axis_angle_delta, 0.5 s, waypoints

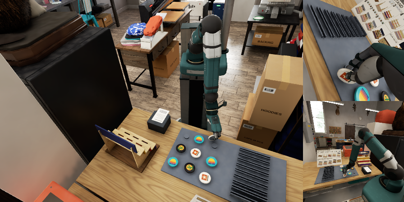R 527 142 944, 0 0 -100, 97 26 0, 2, tips 15 39 124, 24 56 126, 7 56 125. Base. Camera 1194 41 1845, -69 -26 -68, -23 96 -13

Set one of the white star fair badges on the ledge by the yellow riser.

position: 2.4 -2.9 2.2; rotation: 0.05 -0.46 -0.89 4.2; gripper: 0.0; thumb: 0.1 0.8 -0.2; index: -0.1 -0.4 -0.1; middle: 0.0 -0.4 -0.2
base: 0.0 0.0 0.0
